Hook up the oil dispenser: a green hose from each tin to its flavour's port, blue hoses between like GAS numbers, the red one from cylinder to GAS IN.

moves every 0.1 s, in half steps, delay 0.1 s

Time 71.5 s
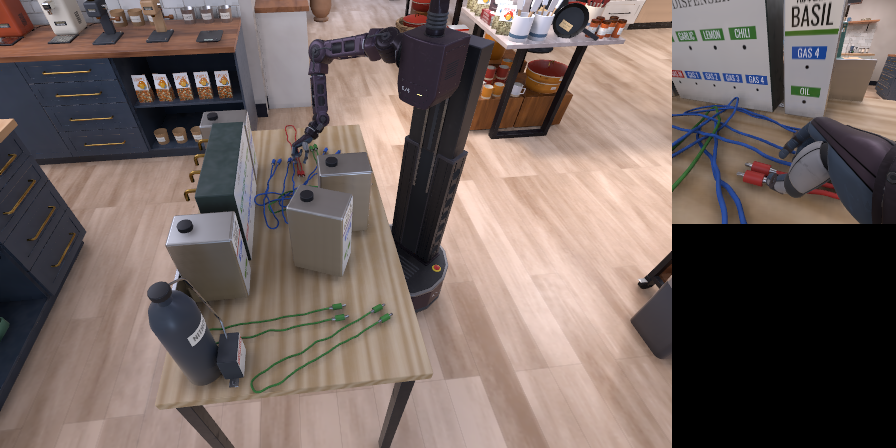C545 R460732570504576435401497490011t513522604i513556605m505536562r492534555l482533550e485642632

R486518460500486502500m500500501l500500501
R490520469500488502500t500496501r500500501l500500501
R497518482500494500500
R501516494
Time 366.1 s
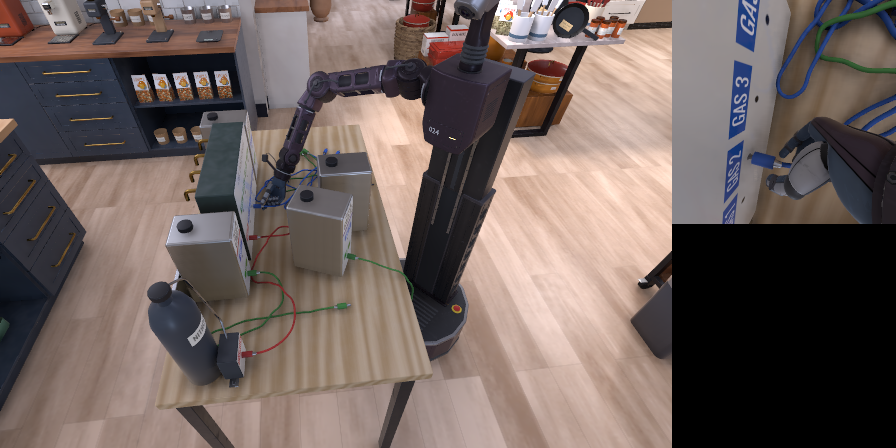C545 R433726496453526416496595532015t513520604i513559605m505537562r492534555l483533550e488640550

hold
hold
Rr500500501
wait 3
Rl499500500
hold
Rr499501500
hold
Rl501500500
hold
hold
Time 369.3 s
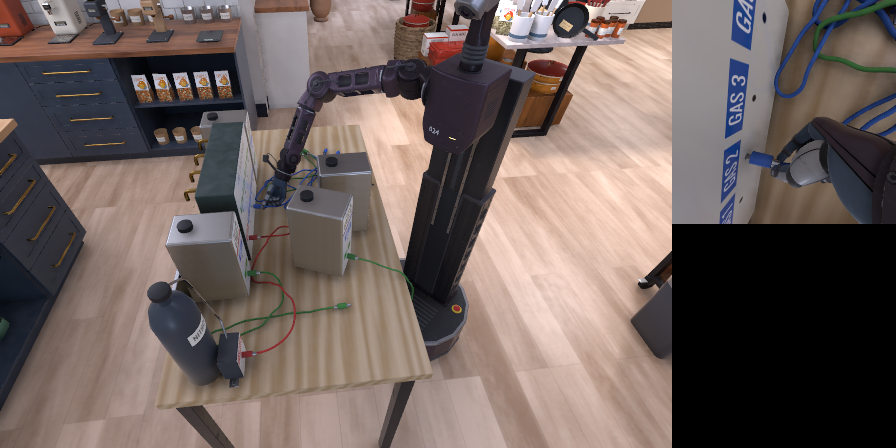C545 R433726496453526416496595532000t513532605i513550605m505537562r491534556l482533550e488640550

R502498498r500500497
R498498498t502514494i503486494m500500497l501500498
Rt502515494i503486494m500500497r500500498
Rt502516494i503485494r500500498l500500498
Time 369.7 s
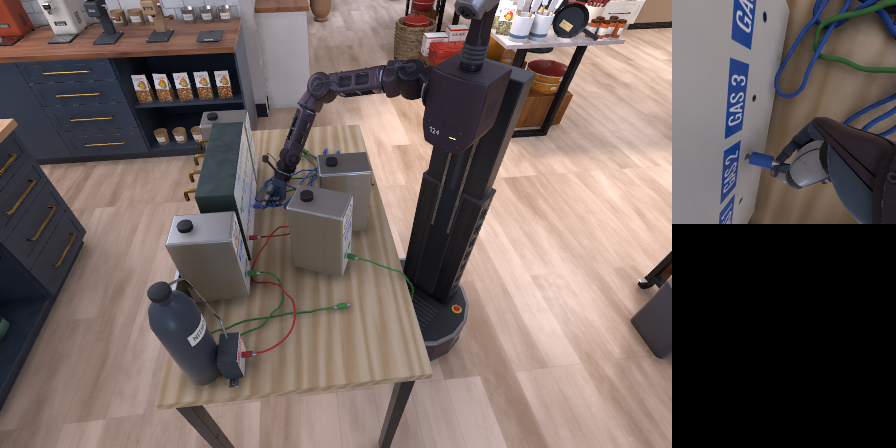C545 R433727496453527416496595532000t513533604i514548605m506537559r491534553l483533548e489641550

Rt502519492i502482492m500500497r500500498l500500498
Rt502522490i502480490r500500498
Rt502524488i502477488m500500498r500500498l500500498
R497494496t503528485i503473485m500500498r500500498
R495488495t504529485m500500498r500500498l500501498
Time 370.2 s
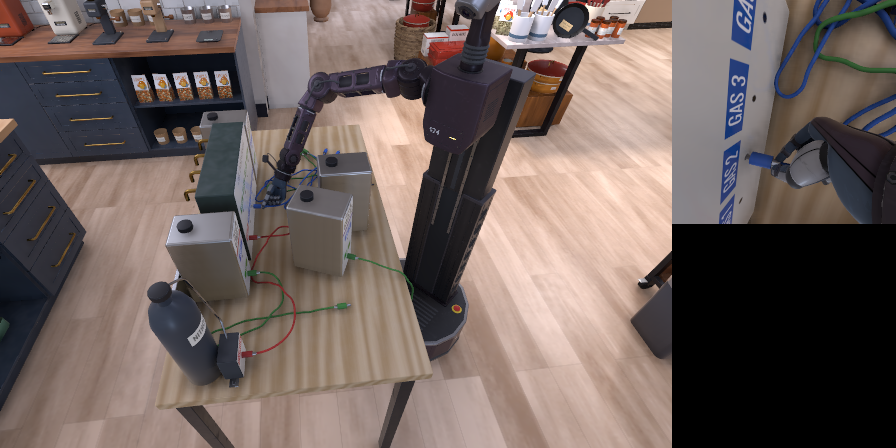C545 R433726496453527416496595532000t513533604i515548605m506537555r492534551l482533545e489641551

R493486493r500501498
R489488494m500501499r500501498
R487492494l500501499
R482492493
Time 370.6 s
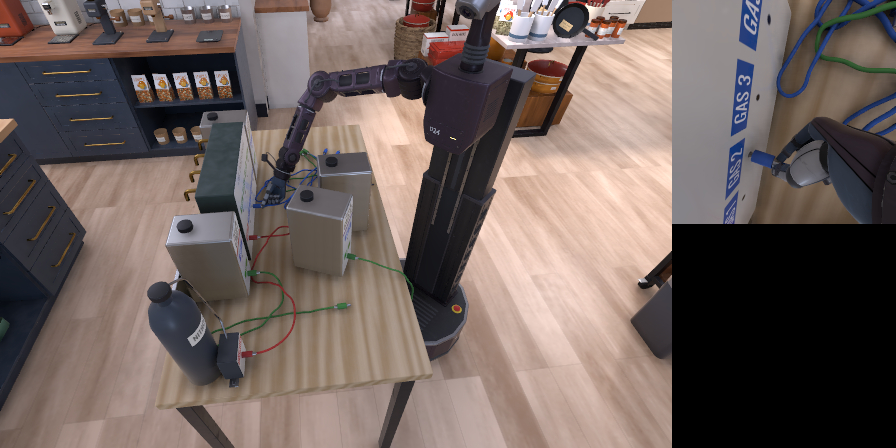C545 R433725495454527416497595532000t512534604i514548605m506538553r492535549l482534544e488640550

R482492493
R480492492i506472484r500501499l500501500
R480492492498502502500
R480490490
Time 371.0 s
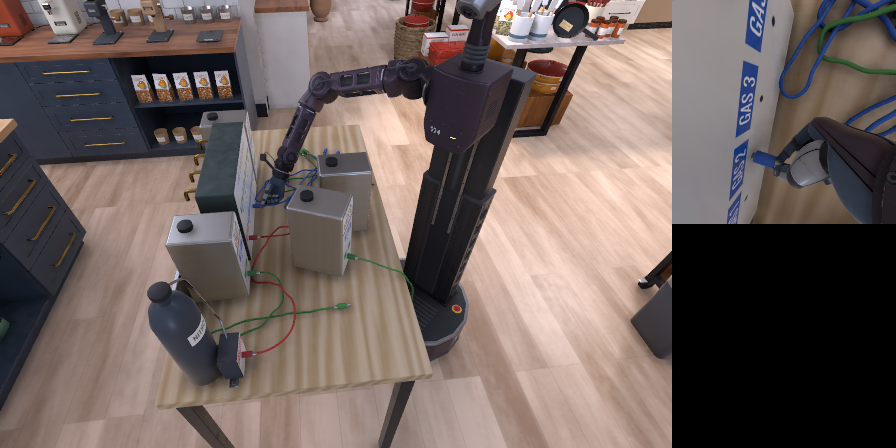C545 R432725495454527416497595532000t509535604i513549605m506538553r492535548l481535543e489641551

R480490492
hold
R482490491
hold
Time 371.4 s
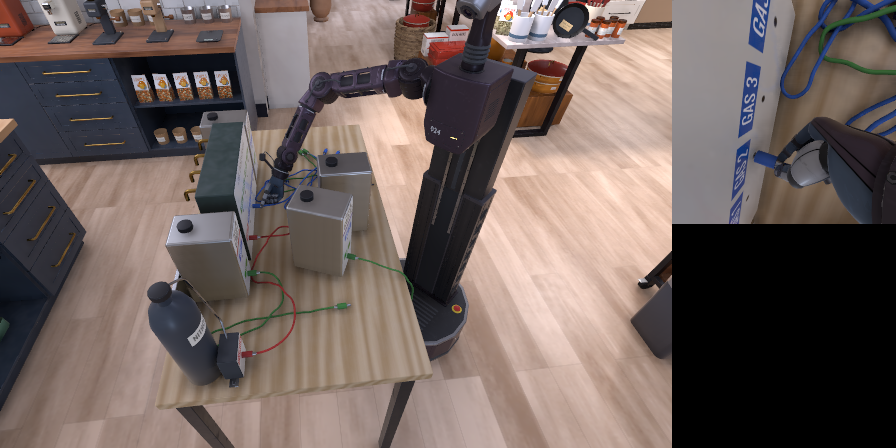C545 R431725495454528416498595532000t509535603i513550605m506538553r492536547l481535543e489642551

hold
R484492491
R486490492
R484490493
R482492491
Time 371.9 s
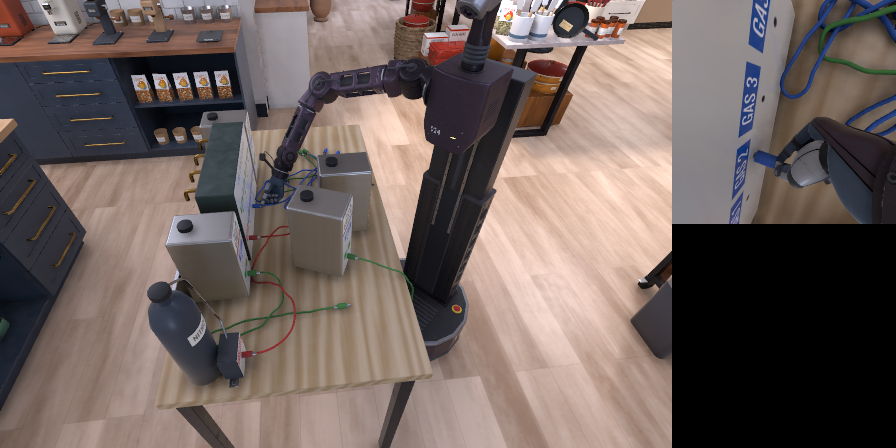C545 R431724495454528416498595532000t509535603i513550605m506538553r492536547l481535543e489641551

hold
R486492492
R484490491
R484488491
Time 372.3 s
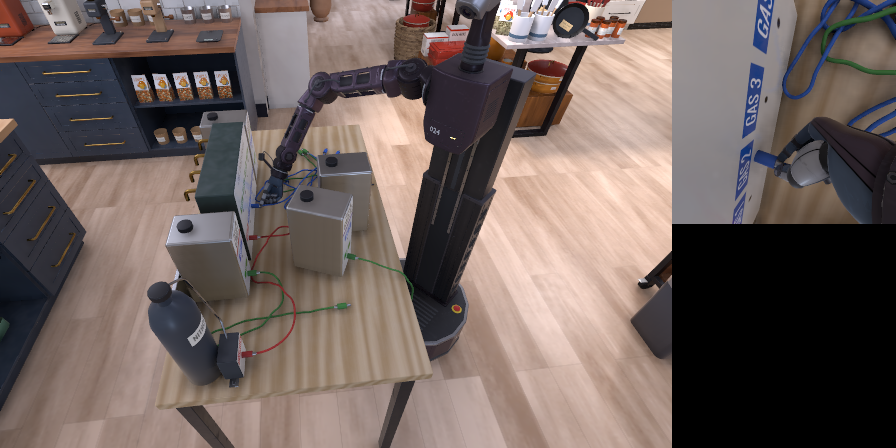C545 R430724495454527416498595532000t509535603i513550605m506538553r492536547l481535543e489642551

R484488489
hold
hold
R493492493
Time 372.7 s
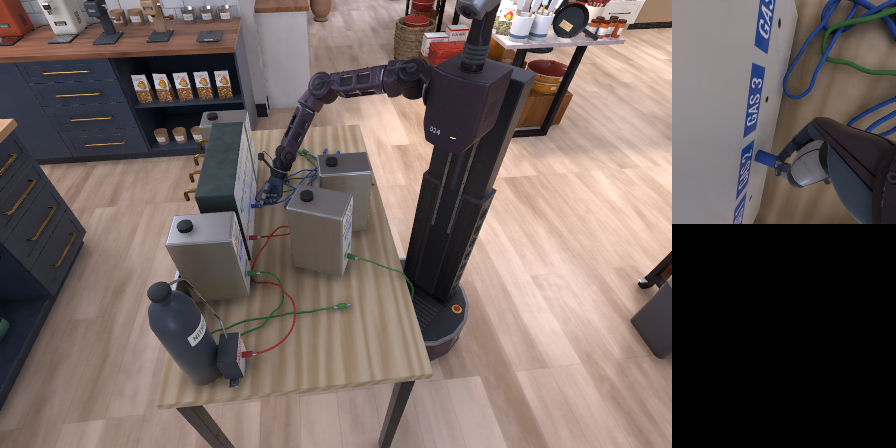C545 R430724495454528416498595532000t509536603i513550605m506538553r492536547l481535543e489641550

R501496496
R507498497
R514500499
R510500500
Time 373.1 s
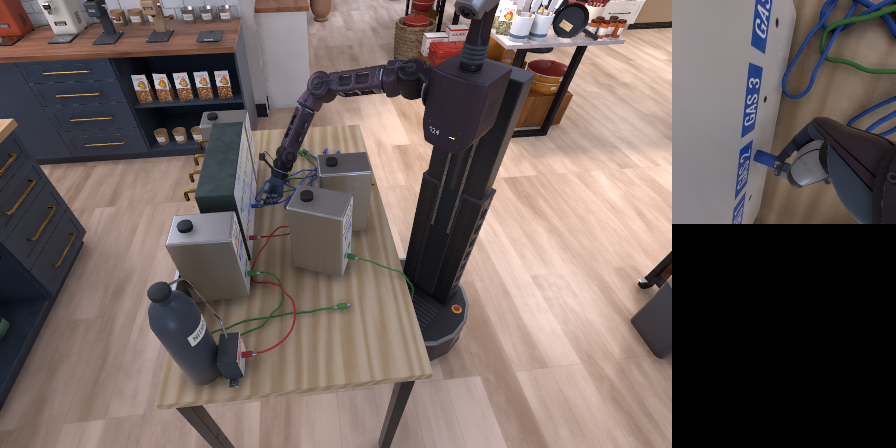C545 R431724495453527416497595532000t509535603i513550605m506538553r492536547l481535543e488640550

R504500499
R500498498
R496496499i506471484
Rt505518491i504479490m500500501r500500501l500500501
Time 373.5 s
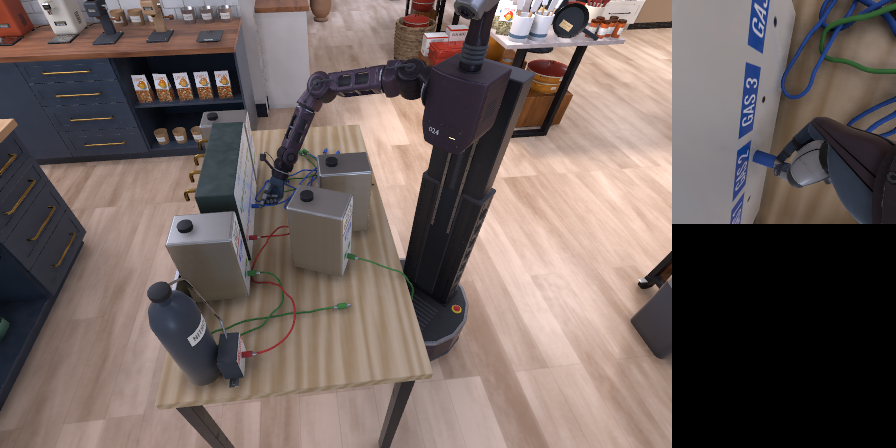C545 R431725495453526416497595532000t510535603i513549605m506538553r492536547l481535543e489641551

R500498498t503500498i501495497m500499504r500498503l500499502
R502498498t503487501i500507500m500499505r500499505l501498506
R504496497t503485501i499510500m499499507r500499504l501499504
R506496499t503484501i499511501r500499504
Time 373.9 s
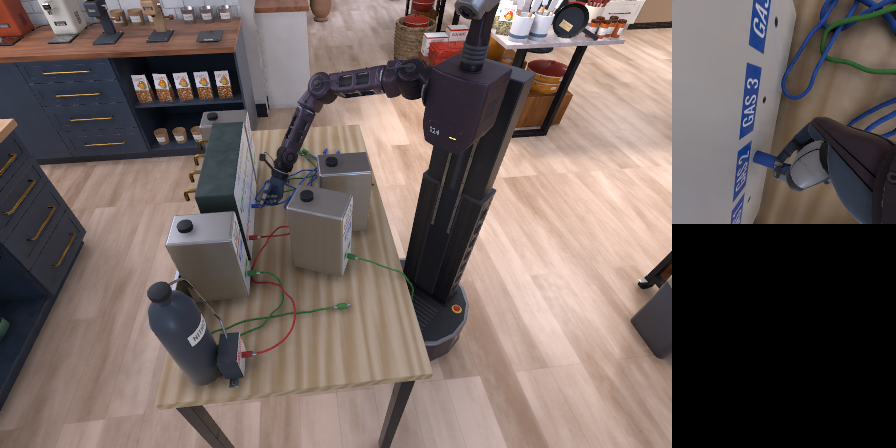C545 R431725495453526416497595532000t511532603i513551604m506537556r492534550l481534545e489641551

R508498500t500493501i499506501m500500504r500500504l500500502
R511498502i500501500m500500502r500500504
R511496506t500501500r500500505l500500503
R513492514l500499502
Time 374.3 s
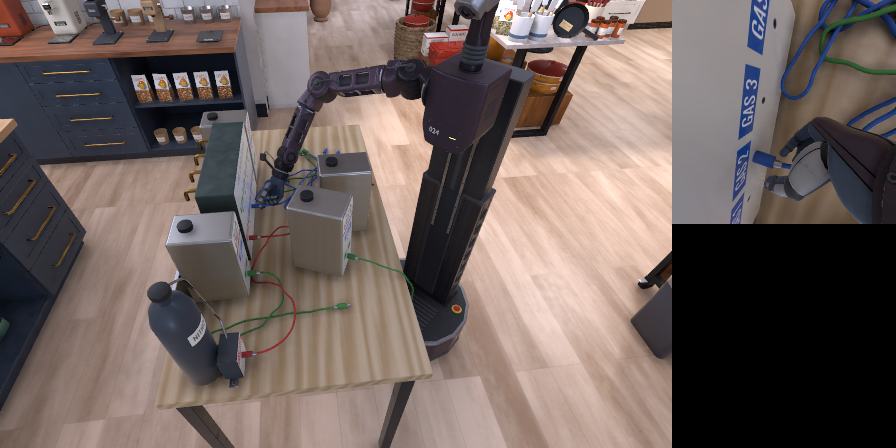C545 R431725496453526416496595531018t513519605i512561606m505537562r492534555l482533549e489640551

R514490522t500501500i500499500l501499502
R516488530502496502500r500500499
R518490539504492501500
R519490547509486502500l500500499
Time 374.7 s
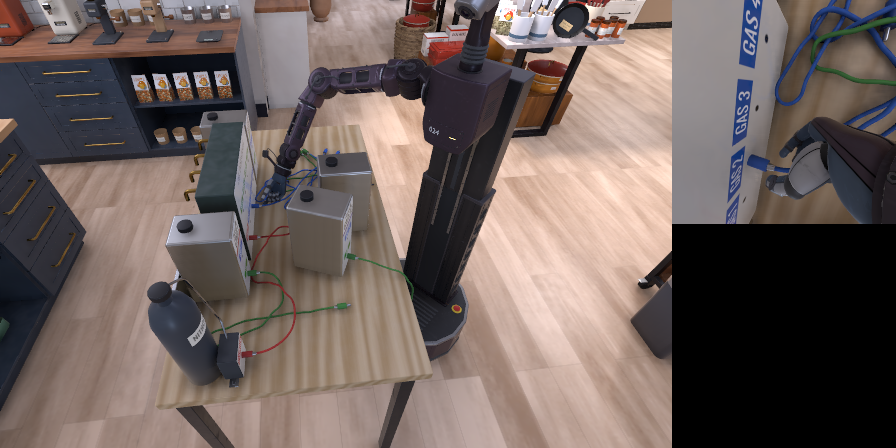C545 R433723500453527416496595532016t513520605i513559605m505537562r492534558l482532551e490638555

R518488553515480505500r500500498
R517486556520472508500
R515488556525466512500
R511492559529460513500
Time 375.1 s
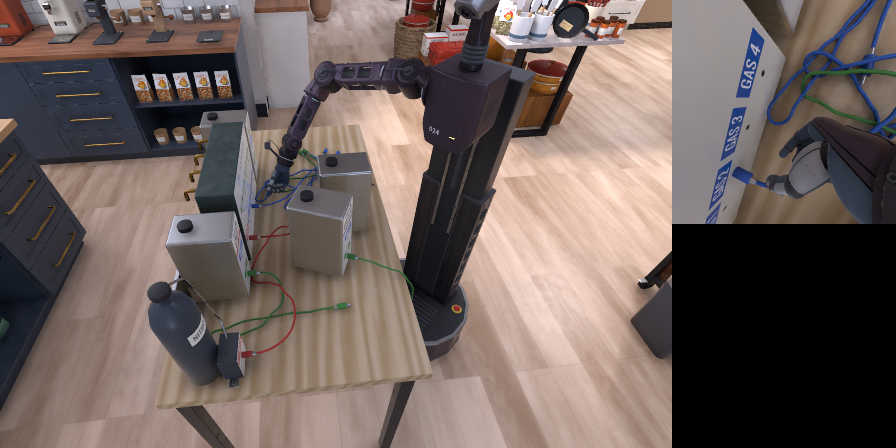C545 R437722511464533413488591540015t513520605i513559605m505537562r492534556l482532550e495637564

R509494557532454516500
R507494556532450520500
R506496552533450522500
R505496546528456521500
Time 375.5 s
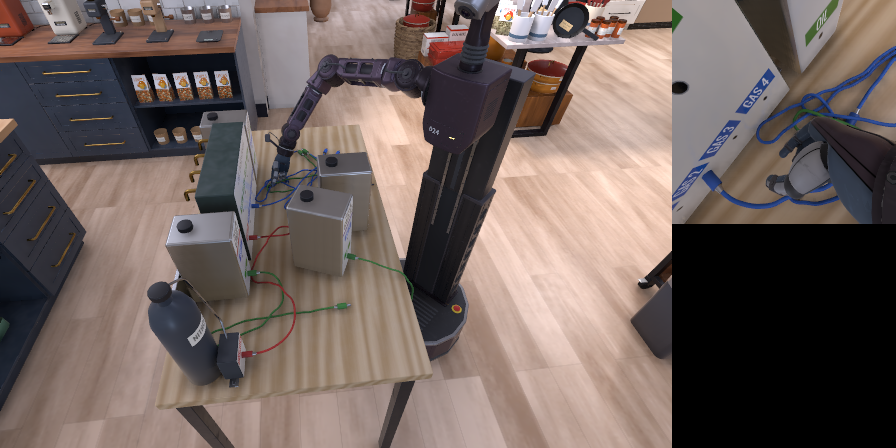C545 R439721523487549414464579551015t513520605i513559605m505537562r492534556l482532550e497634569

R505496538524462520500
R506496531519468517500
R505498526515474515500
R503498518510482512500
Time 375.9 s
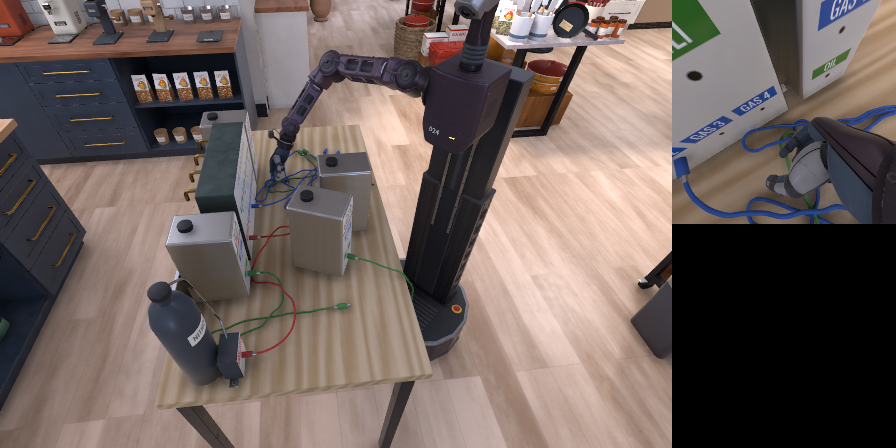C545 R440721533502563422440563550015t513520605i513559605m505537562r492534556l482532550e498631571

R504498509508488509500
R503498504503492504500
hold
R502498498500500500500
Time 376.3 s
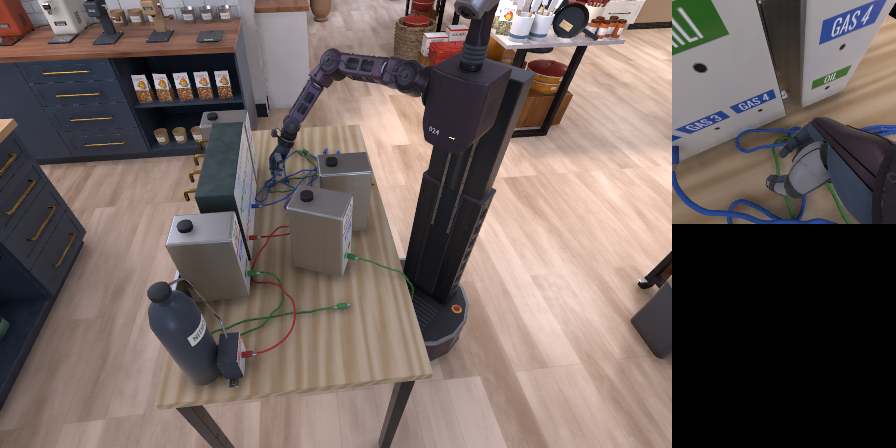C545 R441721536506567426432556546015t513520605i513559605m505537562r492534556l482532550e499630572

hold
hold
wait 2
R501498496
R501498494
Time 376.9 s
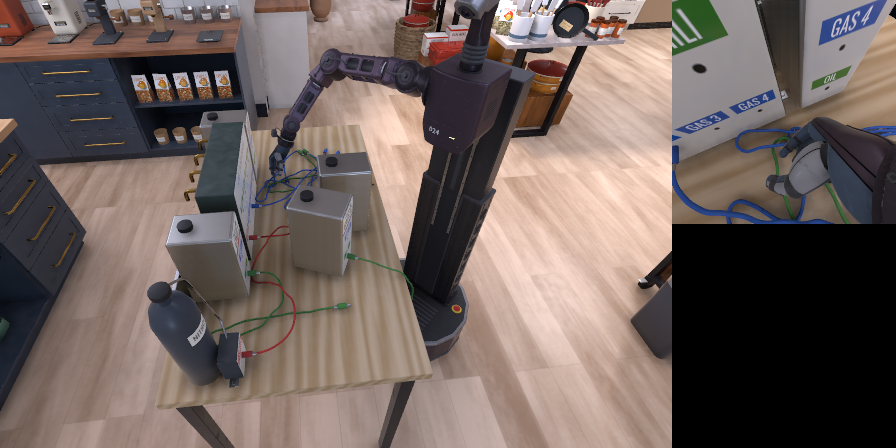C545 R441721536506567426432556546015t513520605i513559605m505537562r492534556l482532550e499630572

hold
hold
hold
R501498496 B497497500
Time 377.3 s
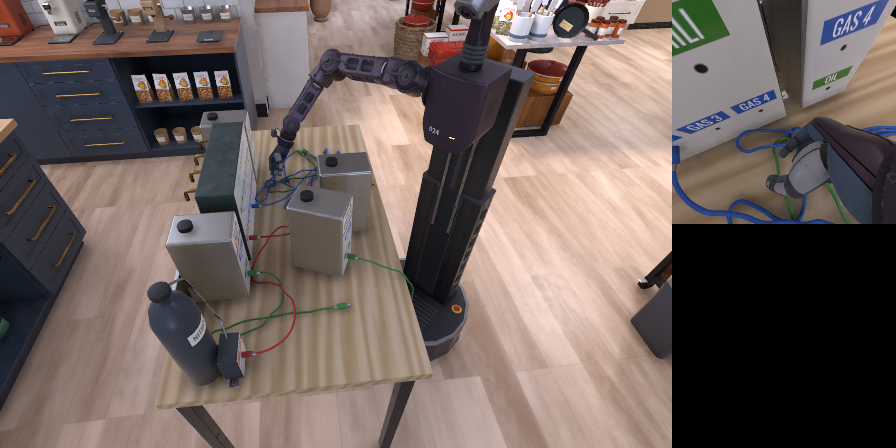C545 R441721536506567426432556546015t513520605i513559605m505537562r492534556l482532550e499630572

B490489500
B480477500
B471466501
B465460501
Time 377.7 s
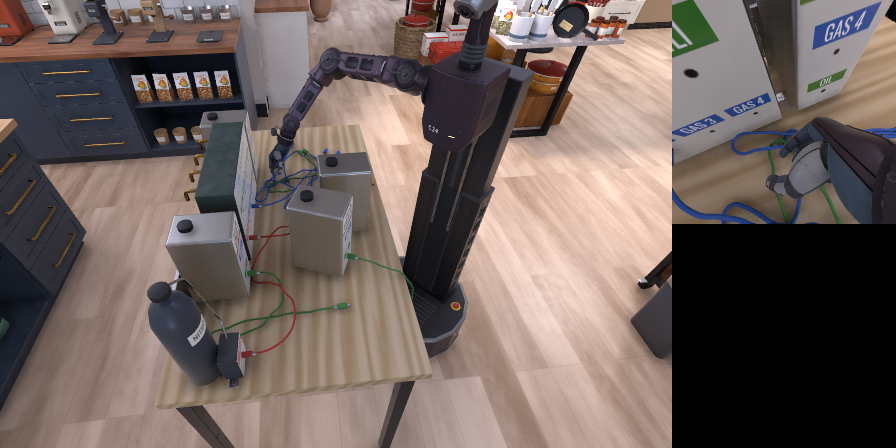C545 R440721540506568427432556547015t513520605i513559605m505537562r492534556l482532550e498631578

B463458500
B465460500
B471466501
B479476501
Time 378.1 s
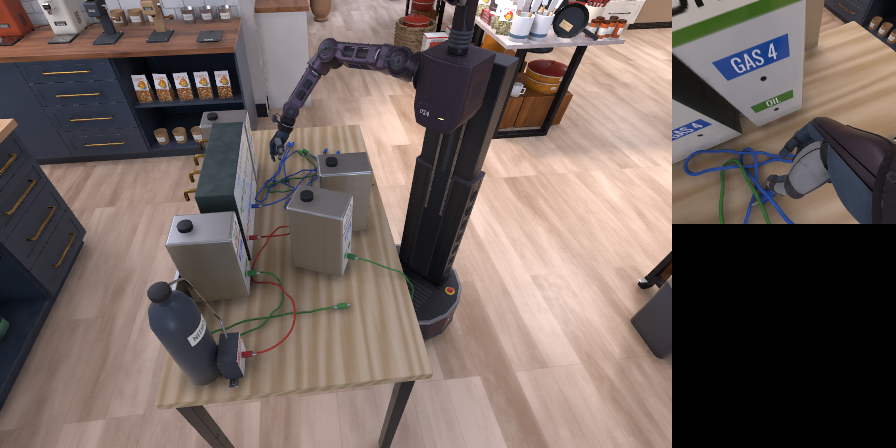C545 R438722565506567426432557546015t513520605i513559605m505537562r492534556l482532550e496631601

R502498489 B489488500
hold
hold
hold
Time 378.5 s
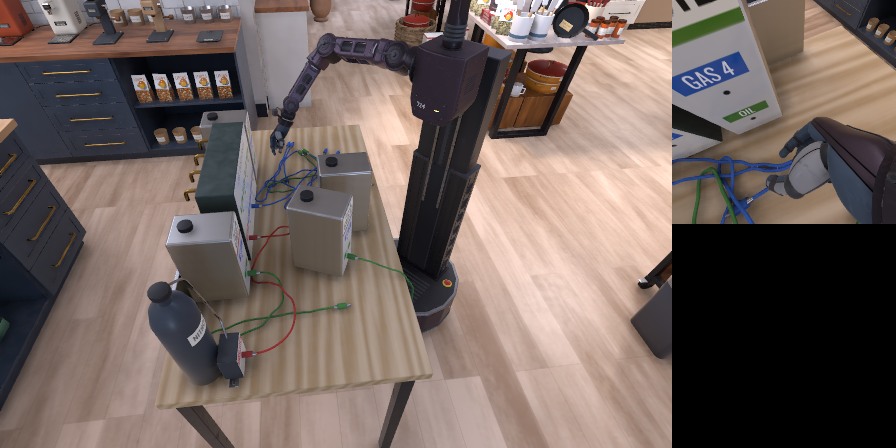C545 R437722574506567426431557546015t513520605i513559605m505537562r492534556l482532550e495630610

hold
hold
hold
hold
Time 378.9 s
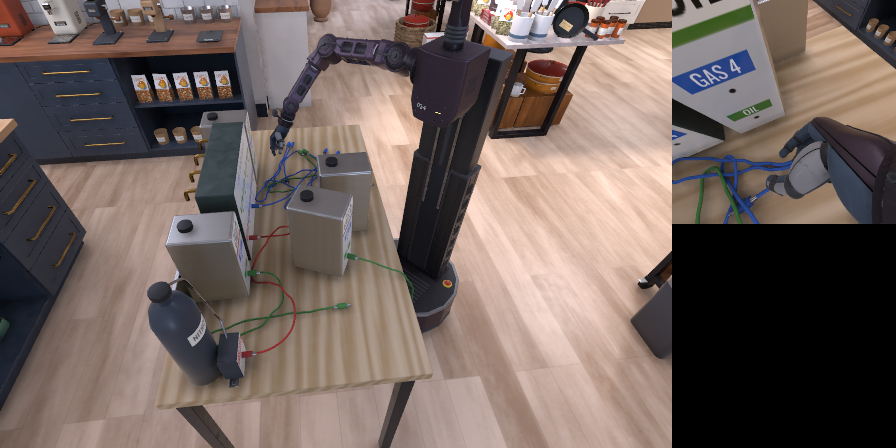C545 R437721573506567426431556546015t513520605i513559605m505537562r492534556l482532550e495631609

hold
R505496495501496504500
R505494495503492507500
R507492493504488511500
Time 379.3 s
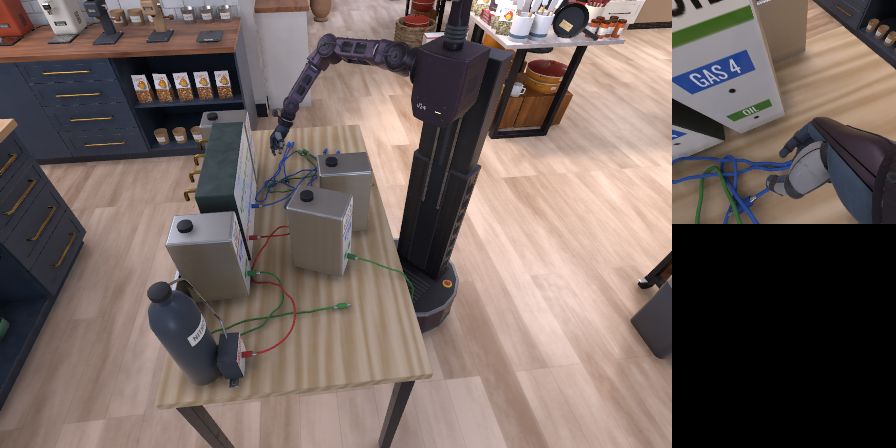C545 R437721573506567426431556545015t513520605i513559605m505537562r492534556l482532550e495630610

R509490492505486513500
R512490490505484515500
R512488490507484517500
R514488489506480521500
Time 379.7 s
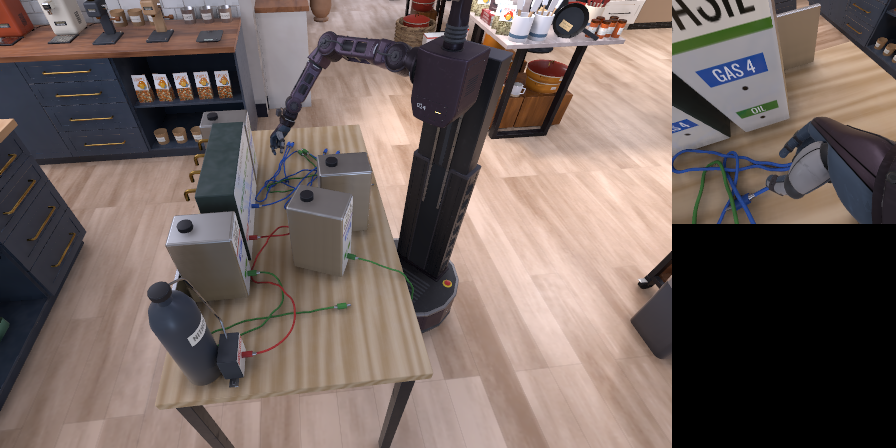C545 R438720572507570429422548540015t513520605i513559605m505537562r492534556l482532550e496629611

R516486487506478523500
R518484486505474526500
R519482484503472528500
R521488484502472530500
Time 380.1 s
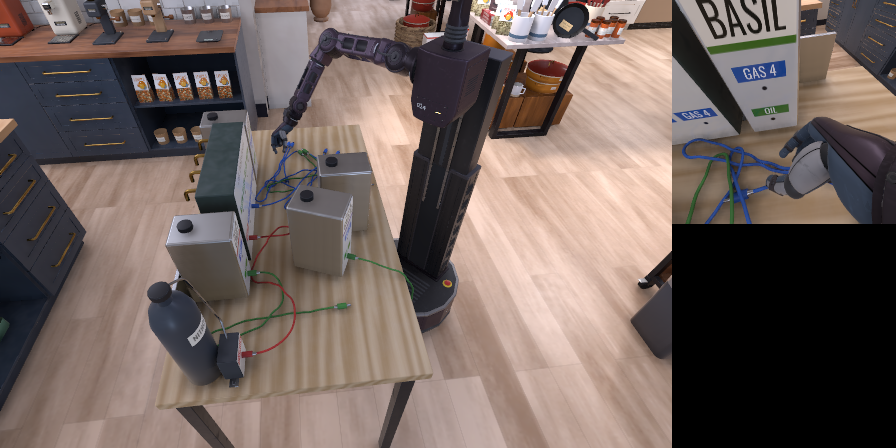C545 R441718571506574433410533529015t513520605i513559605m505537562r492534556l482532550e497626612

R521496484500472531500
R520508486499474529500
R518518486499474527500
R516524489498478523500
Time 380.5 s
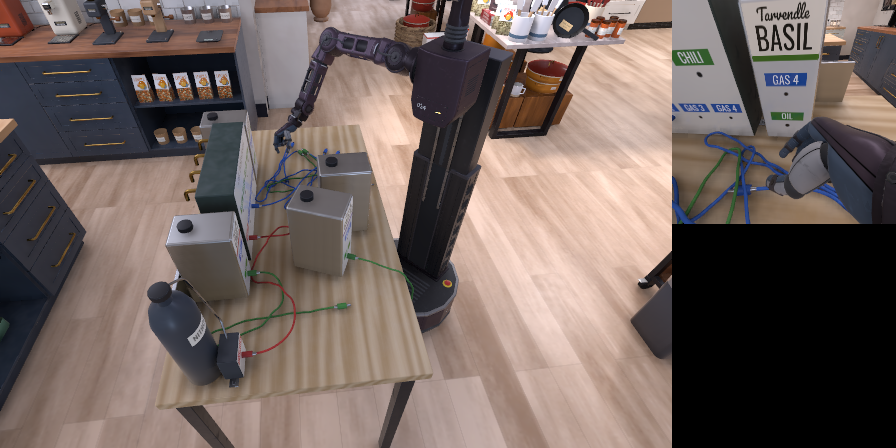C545 R444717569503576435401513511015t513520605i513559605m505537562r492534556l482532550e497626613

R513528491499482518500
R509530494499488515500
R506532497500494508500
R504528497
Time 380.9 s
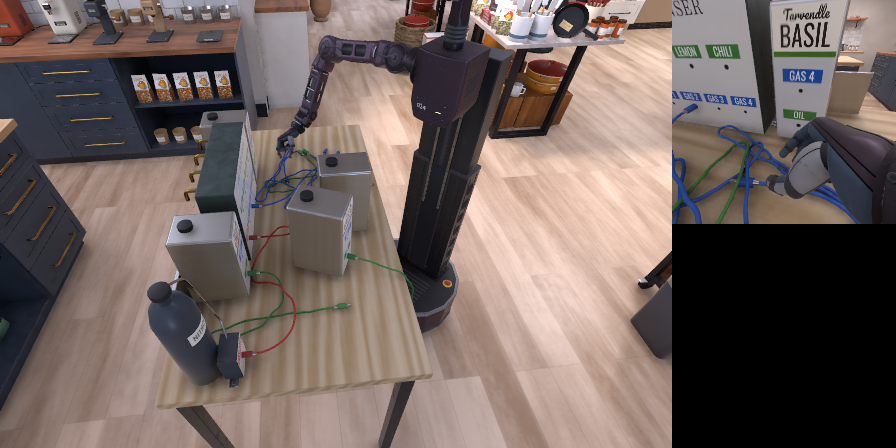C545 R446723567501576434400499497015t513520605i513559605m505537562r492534556l482532550e496632611

R502520498
R502512498
hold
hold
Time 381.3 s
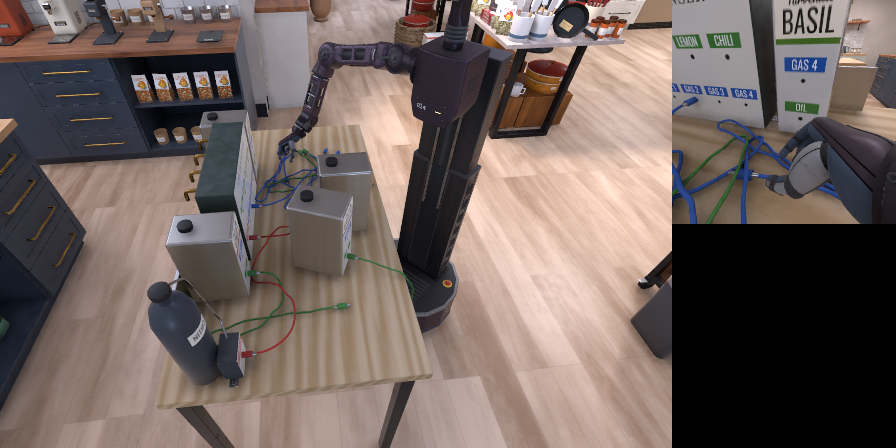C545 R447727567501575434400498497015t513520605i513559605m505537562r492534556l482532550e496637609

hold
hold
hold
R502498500
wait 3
R497514486500496502500
R495528474500492502500
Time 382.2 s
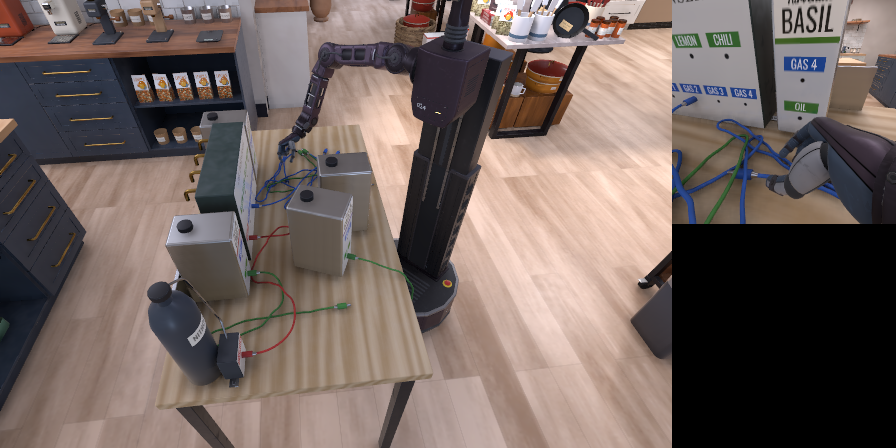C545 R447727567500575434400498497015t513520605i513559605m505537562r492534556l482532550e496637609

R493540465500490500500
R493544463500490500500
R495540474500492502500
R500532488
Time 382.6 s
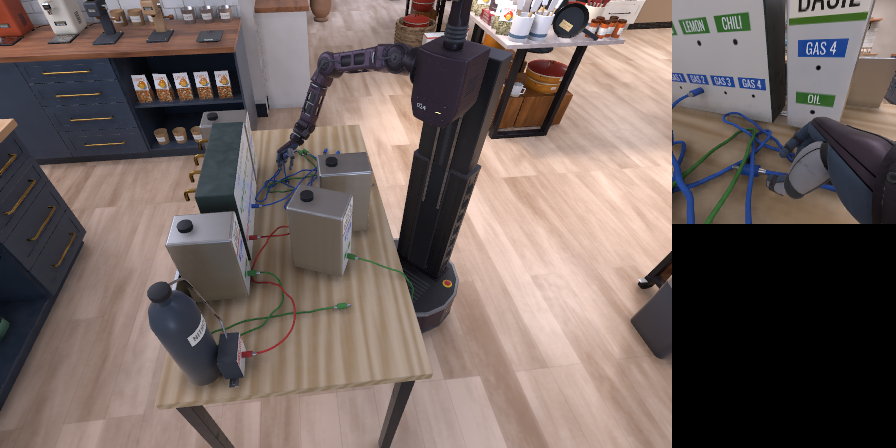C545 R445735561504575434401497490015t513520605i513559605m505537562r492534556l482532550e495645604

R501522496
R503514495
R504506491
R507502484
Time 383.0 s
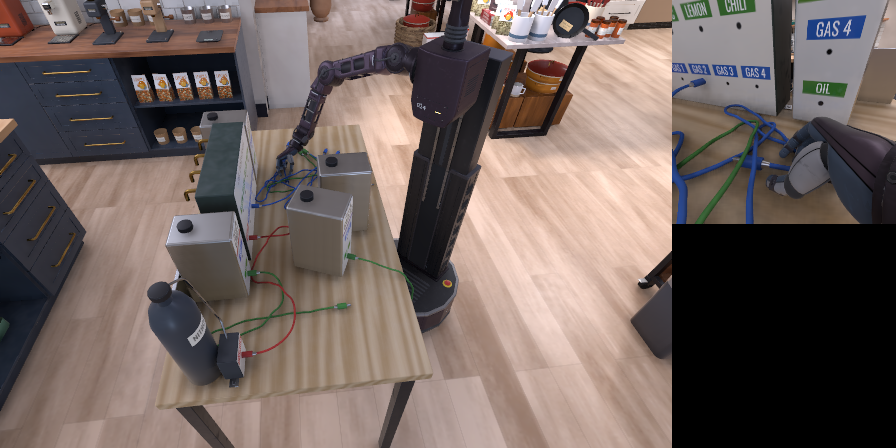C545 R445740560505575434401496488015t513520605i513559605m505537562r492534556l482532550e495651601

R506502480
R506500478
R508500478
R508500478t498499500
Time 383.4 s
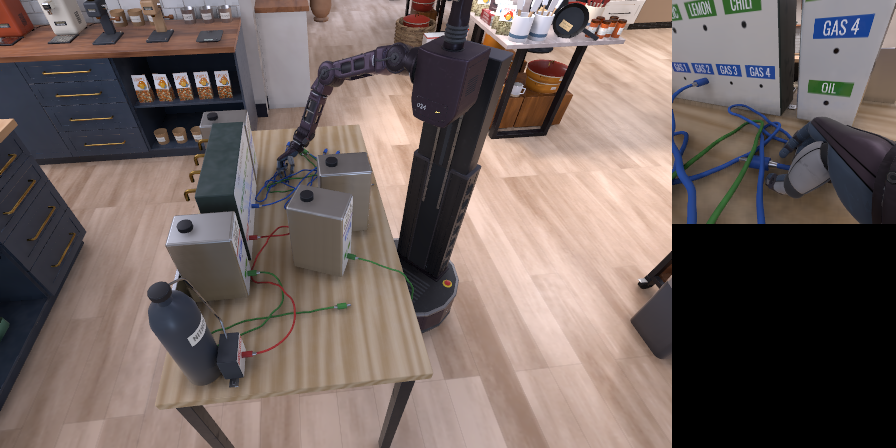C545 R446740557505575435401497489014t514521605i513559605m505537562r492534556l482532550e495651601

R507500482t498498500
R505500485
R504502489t498498500
hold
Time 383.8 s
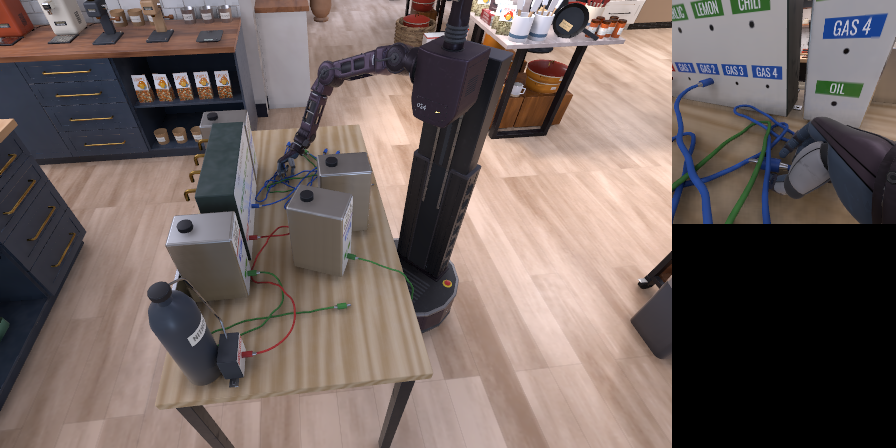C545 R447740554505576435401496489015t513521604i513559605m505537562r492534556l482532550e495651601

Rt498498500
hold
hold
hold
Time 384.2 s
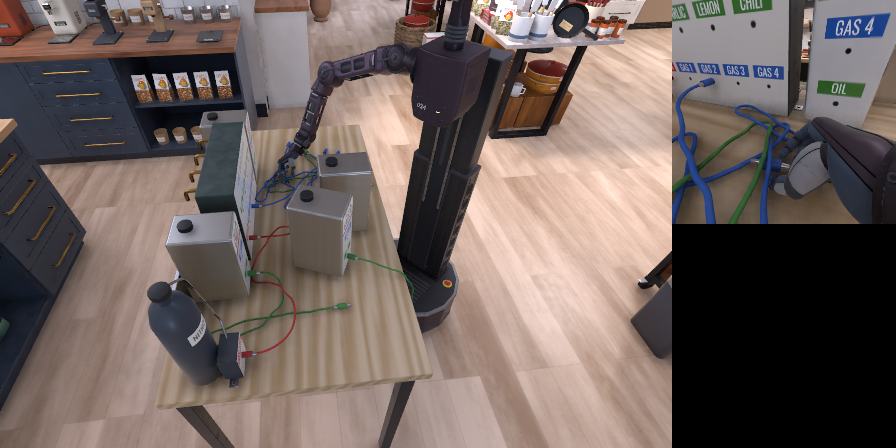C545 R447740554505576435401496489015t513520604i513559605m505537562r492534556l482532550e495651601

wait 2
R501502494500494500500
R500504492500486500500t498497501
R502506491500482500500
R502506491500484500500
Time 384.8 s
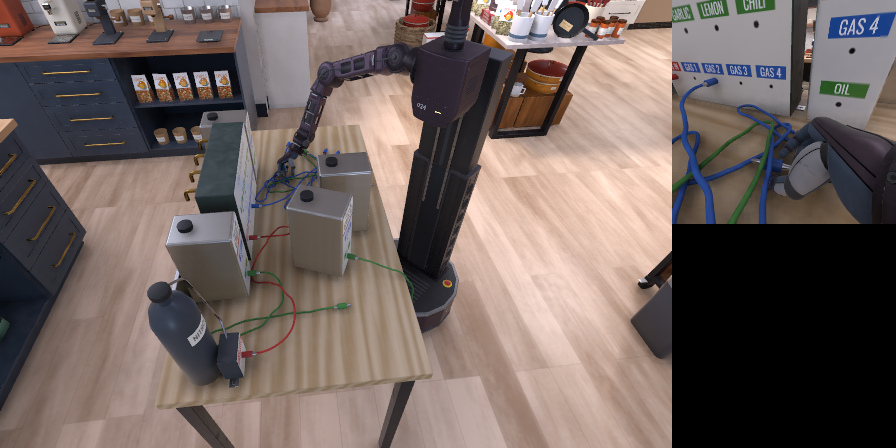C545 R447740553508575435401496484015t513520604i513559605m505537562r492534556l482532550e495651600

R502506491500490500500
Rt498503500i500495500
Rt499505500
Ri500495500
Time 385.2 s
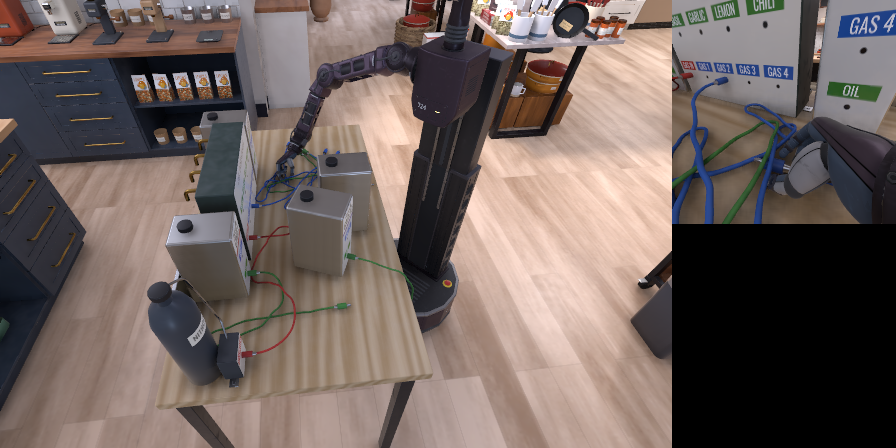C545 R447740553513575435403497477015t514520605i513558605m505537562r492534556l482532550e494652598

Rt498505500i500495500
Rt498505500i500495500
Rt498505500i501494500
Rt498507500i501494500
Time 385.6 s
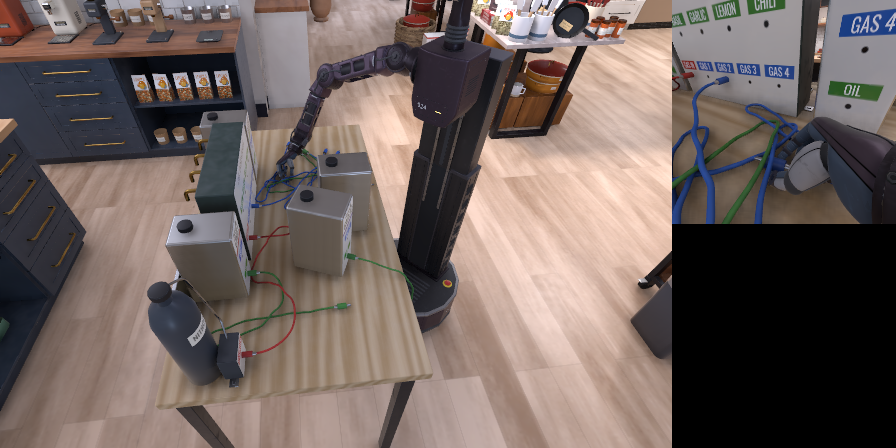C545 R447740552513575435403497477008t515524605i513552606m505537562r492534556l482532550e494652598

Rt497504499i500497499
Rt498516495i502485495m500500499r500500499l500501499
Rt500528488i505474487m500500497r500500497l500500498
R502504498t502535483i507468482
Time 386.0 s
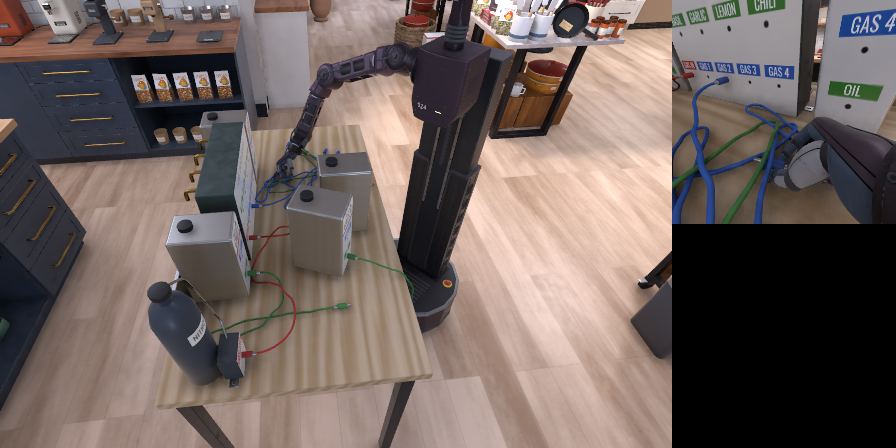C545 R447740552513575435403497477005t515525606i513550606m505537562r492534555l482533550e494652598

R500502502m500500497l501500498
R500500510m500500497r500500498l501500498
R496496523r500500498
R495494536m500500497r500500498l500500498
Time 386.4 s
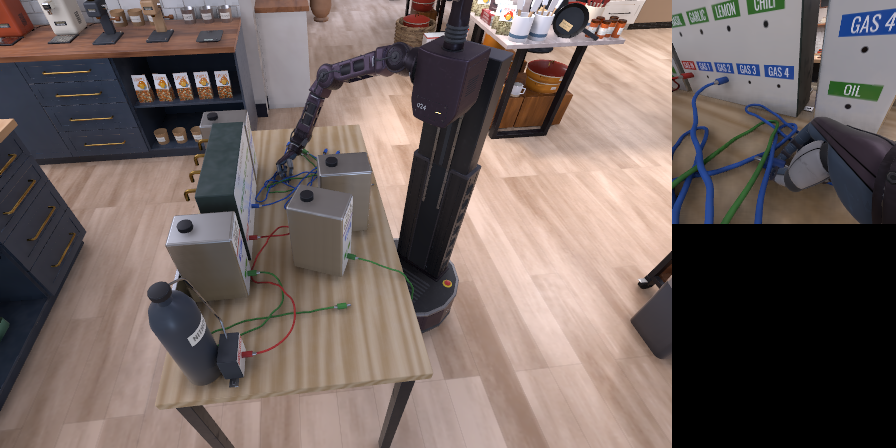C545 R447740553513575435403496477003t516527605i513549606m505537558r492533553l483533547e494652598

R490490545t501530486i506471485r500500498l500500498
R491486547t499522492i504479491m500500498r500500498
R491470540t499517494i503483494m500500498r500500498l500500498
R494454532m500500498r500501498l500501498
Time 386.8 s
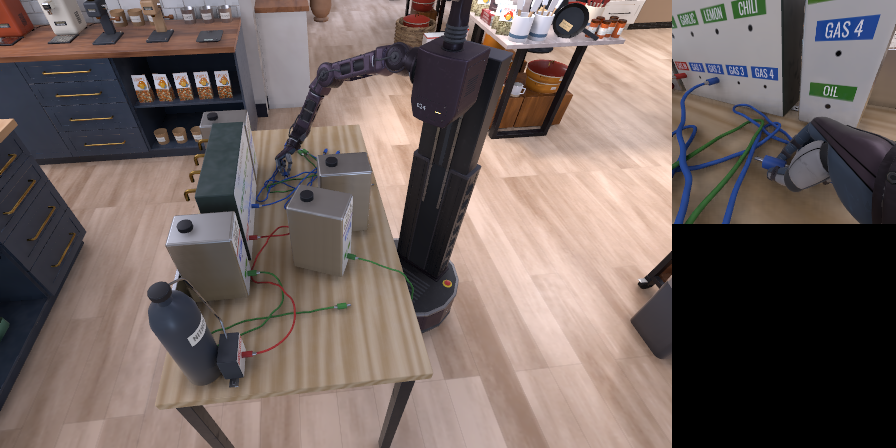C545 R444739561513575435403496477003t515527605i513549606m505537556r492533550l482533545e495651600

R496450519m500500498
R498458511m500501498
R501474504
Rr499501499l500501499
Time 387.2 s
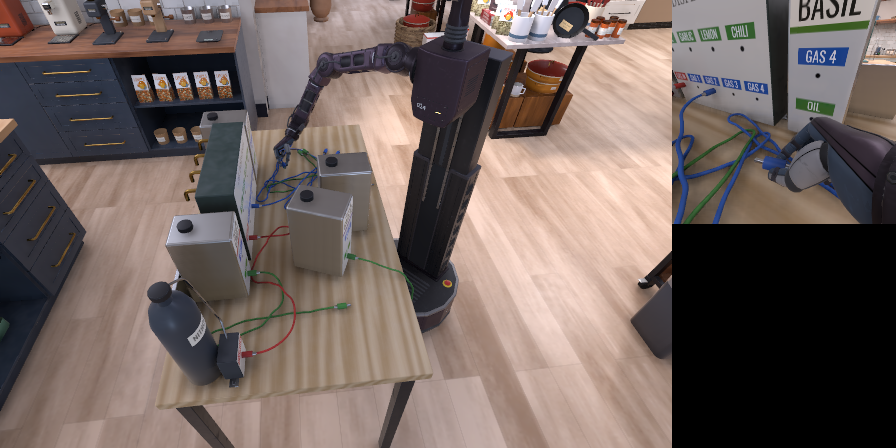C545 R443730566512575436403496477004t514528605i513550606m505537553r492534548l482534543e495643604

hold
hold
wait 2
Rr500501499
R504496499500500498500
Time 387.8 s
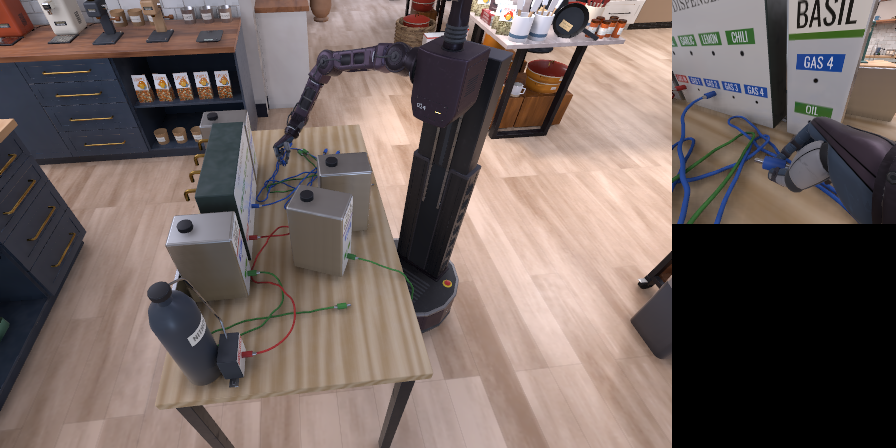C545 R443729567513575435403496477004t514528605i513550606m505538553r491535547l482535543e495642605

R506490499497502496500
R507480497495508493500
R509468496492512489500
R514458497489514486500
